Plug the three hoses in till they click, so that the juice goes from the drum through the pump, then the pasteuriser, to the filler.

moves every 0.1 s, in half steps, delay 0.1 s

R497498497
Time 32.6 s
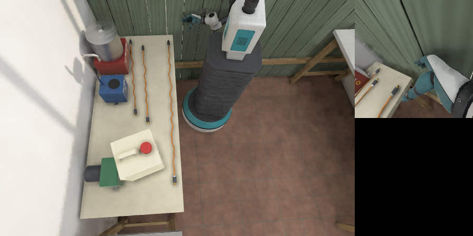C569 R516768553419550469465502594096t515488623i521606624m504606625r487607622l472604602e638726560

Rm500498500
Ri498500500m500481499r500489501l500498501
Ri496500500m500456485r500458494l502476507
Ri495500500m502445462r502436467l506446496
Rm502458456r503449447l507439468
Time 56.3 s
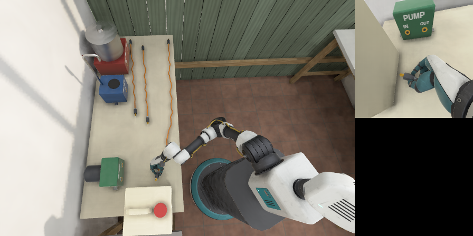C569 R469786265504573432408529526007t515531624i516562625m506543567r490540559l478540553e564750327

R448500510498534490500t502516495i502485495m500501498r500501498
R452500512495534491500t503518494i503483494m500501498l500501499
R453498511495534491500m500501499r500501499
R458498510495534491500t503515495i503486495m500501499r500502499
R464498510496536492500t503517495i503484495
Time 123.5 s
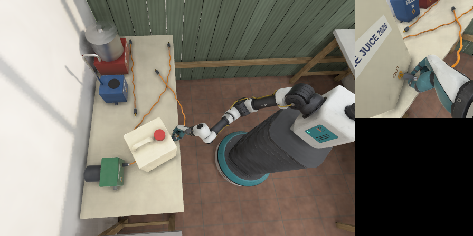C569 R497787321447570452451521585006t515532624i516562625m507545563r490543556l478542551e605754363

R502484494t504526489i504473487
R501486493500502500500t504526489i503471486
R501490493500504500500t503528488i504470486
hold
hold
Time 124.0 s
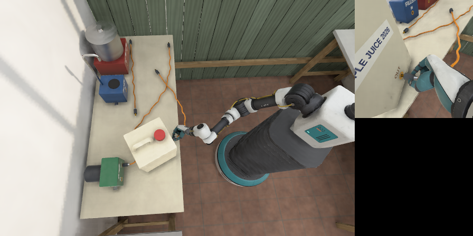C569 R497786321446570453453521586005t515533624i515562625m507545563r490543556l478542551e604754363

hold
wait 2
Rt504533484i507466483
R503492497499498502500t504534483i507465482
Rt505535483
Ri508464481
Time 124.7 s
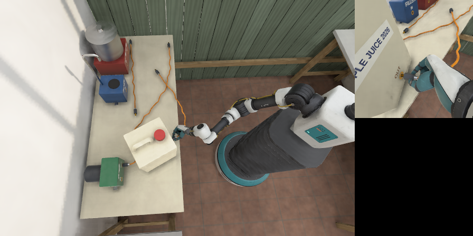C569 R497786321446570453453521585005t515534624i515562625m507545563r490543556l478542551e604754363

R499492494500502503500
R496492492500504503500
R496492489499506502500
R494494488499506502500
hold
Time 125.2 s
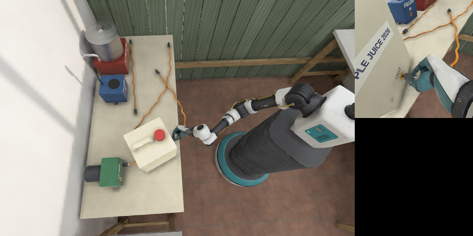C569 R497785321445570455456521587004t514534624i515562625m507545563r490543556l478542551e604754361

hold
R498492493
hold
hold
R499492494499498502500
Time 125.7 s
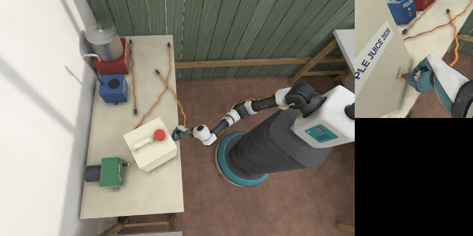C569 R497785320444570456457521588004t513534623i515562625m507545563r490543556l478542551e604755359

R502490494499496502500
hold
hold
R499492492499502502500
R496490489499504502500
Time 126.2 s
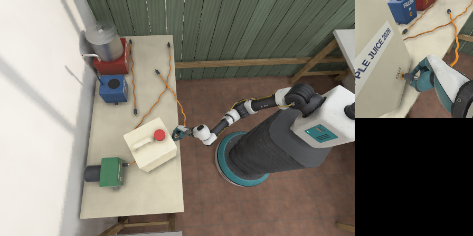C569 R497785320444570455456521587004t514534624i515562625m507545563r490543556l478542551e604754360

R493490487499506502500
R491492485499506502500
R491492485499504502500
hold
hold
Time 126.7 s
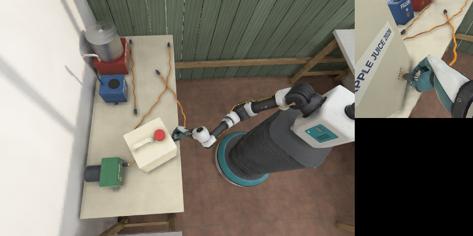C569 R496785320443571459461521590004t512534623i515562625m507545563r490543556l478542551e603755356

hold
hold
R493492489
R488492486497502503500
R487490482497506503500
R485490480499506502500
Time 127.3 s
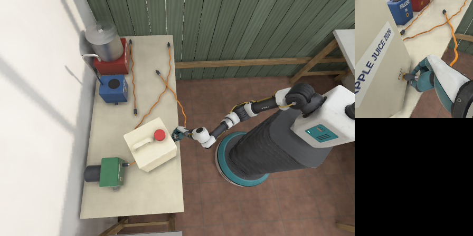C569 R495785320442571460463521590004t511535623i515562625m507545563r490543556l478542551e603755355

hold
R488492483497500503500
R488492483
hold
hold
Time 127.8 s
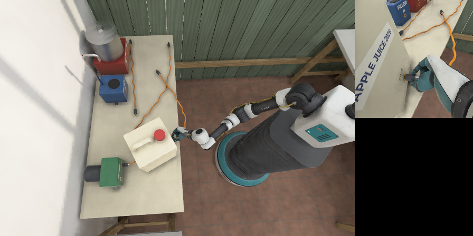C569 R495785319441571462466521592003t509535623i515562625m507545563r490543556l478542551e602755352

R487492482497500503500
R485492480497502503500
R485492477497502503500
R485492477497502503500
hold
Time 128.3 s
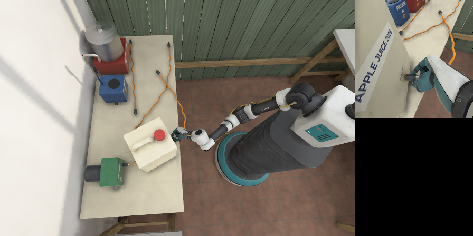C569 R494785319440571464468520593003t507536622i515563625m507545563r490543556l478542551e601754350

hold
hold
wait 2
R495494491497486503500
R501494498497476503500
R501494498497480503500
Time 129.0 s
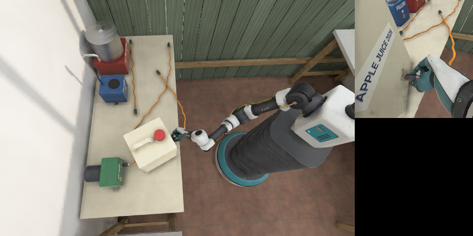C569 R494785319440571462466520592003t507536622i515563625m507545563r490543556l478542551e602754351

hold
R494492488499502502500
R491492482499508502500
R488492480499510502500
R485492477499510502500
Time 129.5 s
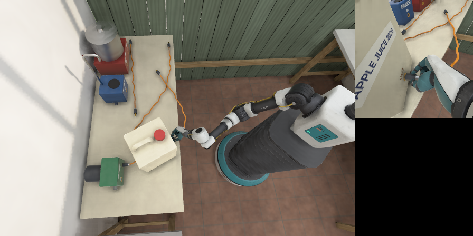C569 R494785319441570460462520590003t509536623i515563625m507545563r490543556l478542551e602754353

hold
R487492482
hold
hold
hold
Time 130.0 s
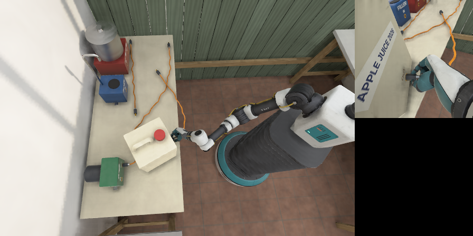C569 R493785318440571463467520592003t507536622i515563625m507545563r490543556l478542551e601754349

R496492492496492502500
R501494498496486502500
R504494501499486502500
R508492499499488502500t510533484
R508492499
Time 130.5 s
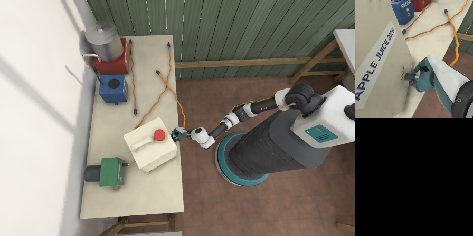C569 R494785319442570458461521590003t510535623i515563625m507545563r490543556l478542551e602754354

hold
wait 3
Rt503518494i503480493
Rt499500500i500499500
Rt500498500i500502500
Rt500496500i500504500
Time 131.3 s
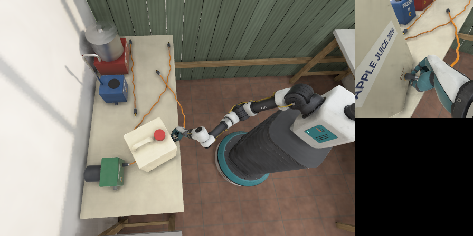C569 R494785319443570457459521589005t510534623i515564626m507545563r490543556l478542551e603754356

Rt502489500i500507499m500500502r500499502l500499501
Rt503490500i500507499m500499507r500497503l501497503
Rt504493501m499498507r500498506l500498505
Ri500499500m499499507r500499504l500499503
Rm499500505l500500502
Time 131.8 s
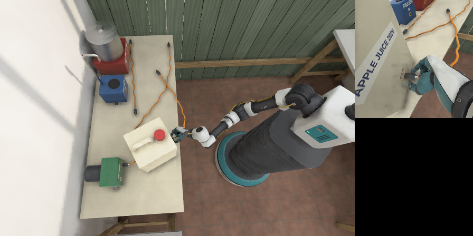C569 R495785319443570457459521589020t513524624i515573625m507544569r490540559l479539554e603754356

Rt501500500r500500502l501500502
Rm500500502
Rr500500502
Rm500500501r500500502l500500502
Rr500500502
Rr500500502l500500502
R504486501t501499500i500501500
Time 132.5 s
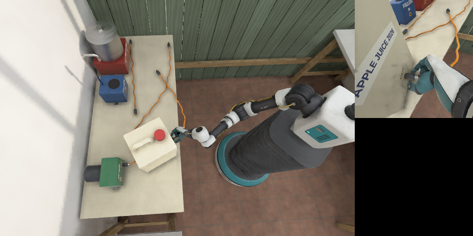C569 R495785319443570457459521589019t515523624i515571625m506543574r490540565l479539559e603754356

R512470504
R517460508t500498500i500501500
R515460507i500501500
R508470512505490497500
R501486524514476488500
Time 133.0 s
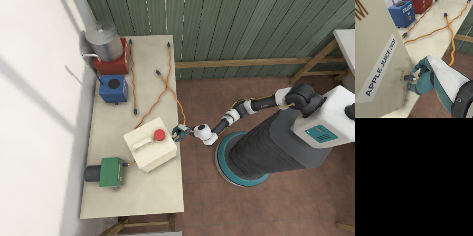C569 R497777320443570456458521588022t515521624i515573625m506543574r490540566l479539559e602753360

R495496535522462482500
R496498537528452478500
R501494537529446477500
R507490536531440474500
R511490537530434473500
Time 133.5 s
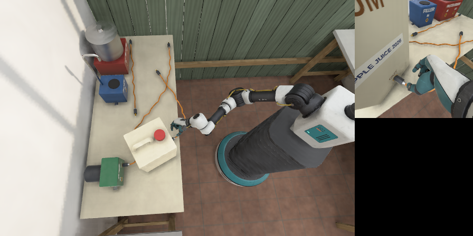C569 R498778330475587458429513569022t515521624i515573625m506543574r490540566l479539559e596744376

R518492538530430473500
R523492539528426471500
R526492541525424472500
R526494544521422473500
R528496545516422474500
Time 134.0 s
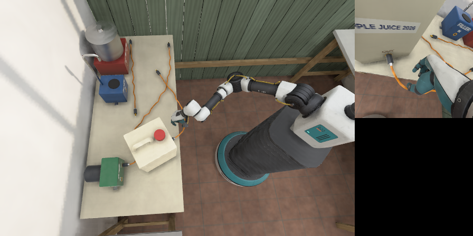C569 R505777341521596481404524515022t515521624i515573625m506543574r490540566l479539559e588725391

R527496550510422478500
R524496550505424481500
R524498550503426484500
R525500548498428486500
R527500547499430489500
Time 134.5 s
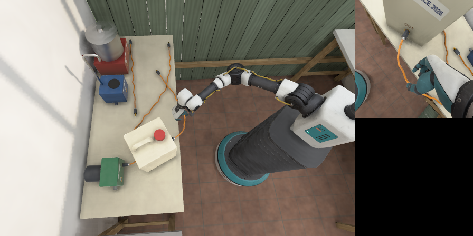C569 R511777356541591511422541453022t515521624i515573625m506543574r490540566l479539559e584712395

R528500548498428490500
R530498549499428492500
R534498550502430491500
R536496552508430491500
R535494556510428490500
